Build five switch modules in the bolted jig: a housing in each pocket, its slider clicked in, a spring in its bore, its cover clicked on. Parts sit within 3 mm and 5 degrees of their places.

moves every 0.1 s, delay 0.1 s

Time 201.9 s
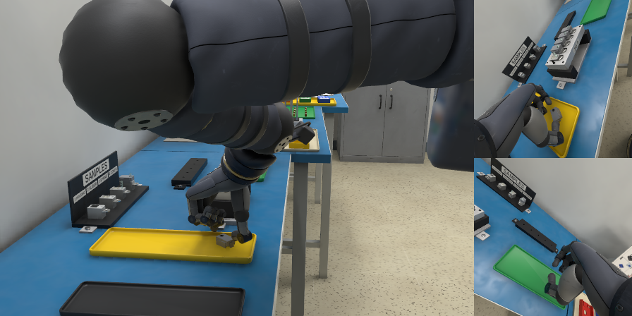C514 R516556539500600500401500513006t517532607i518562608m507543574r490540566l478539559e620510548 L499581428500600500569500427020t517477607i517429608m507456574r490460566l479461560e486506339

L500502500i501505500
Lt500499500i500505500
Lt500499500i500505500
Lt500497500i499500500
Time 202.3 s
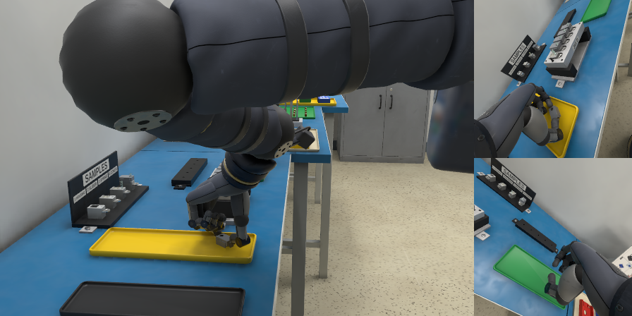C514 R516556539500600500401500513006t517532607i518562608m507543574r490540566l478539559e620510548 L499581428500600500569500427013t517474606i517435608m507456574r490460566l479461560e486506339

Lt500500499i500502499
Lt500497499i501504498m500500498r500500498l500500498
L500500500t500498499m500500497r500500497
L500497500t500496499i501505498l501500497
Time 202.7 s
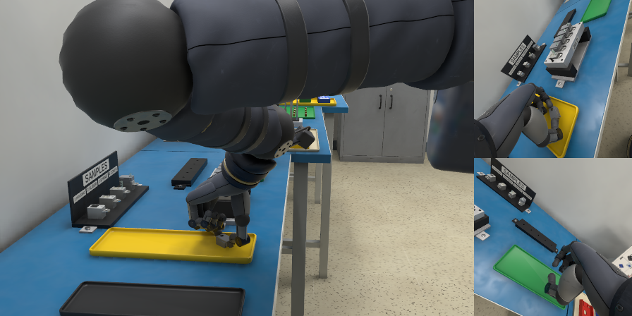C514 R516556539500600500401500513006t517532607i518562608m507543574r490540566l478539559e620510548 L499581428500600500569500427013t517473606i518435608m507456574r490460565l478461559e486506339

L500493500i501506498m500500497r500500497
L500488500t500495498i501507497m500500497r500500497l501499498
L500484500500502500500t500494497i501508497m500500497l500500498
L500483500500511500500t500493497i501509496m500500497r500500497l500500498
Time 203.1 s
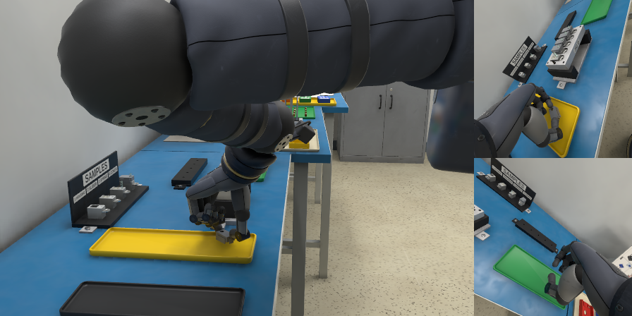C514 R516556539500600500401500513006t517532607i518562608m507543574r490540566l478539559e620510548 L499578428500600500568500427012t517473607i518435608m507456570r490460562l479460556e486504338

L500483501500522500500m500500497l500500498
Re499500500 L500481502500531499500e507473484
L500479504500536499500t500492496i502510496m500500497r500499498l500499498e506466490
L499479506500535499500e504462500
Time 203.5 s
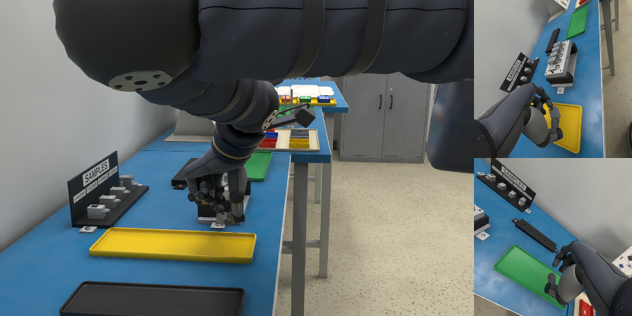C514 R516556539500600500401500513006t517532607i518562608m507543574r490540566l478539559e620510548 L499570428501600499538499407012t517473607i517435608m507456566r490460559l479460554e489493332

L499481508500530499500e501462509
L498482509500527499500m500499498r499499498l500499498e500474511
L498484510500526500500e498495508
L498487514500529500500e493517509
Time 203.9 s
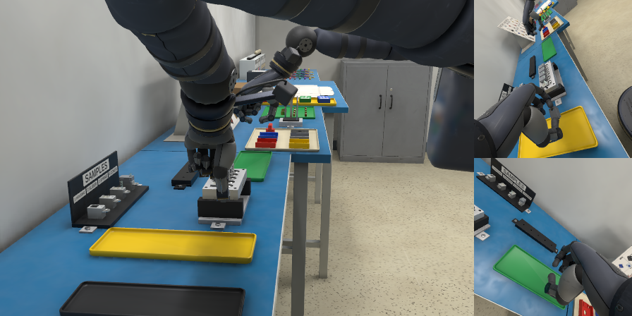C514 R516556539500600500401500513006t517532607i518562608m507543574r490540566l478539559e620510548 L498561432501600499494499400013t517473607i518435609m507455564r490459557l478459552e489483336

L499489518500533499500r500498499e488527520
L499492523500537498500e486523532
L498496528499541499500e486517546
L498498532499544500500e488516558
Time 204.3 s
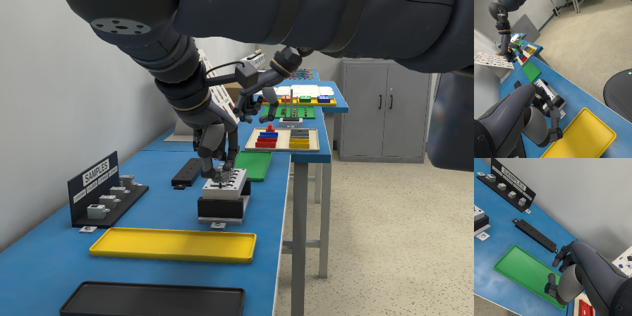C514 R516556539500600500401500513006t517532607i518562608m507543574r490540566l478539559e620510548 L497557441501600498446499416013t517473607i518435609m507455563r490457556l478459551e483492349

L498499533500546499500e492516567
L498501530500546499500e499512569
Re500500500 L498503525500545500500e505509568
L498505519499542501500e509509559
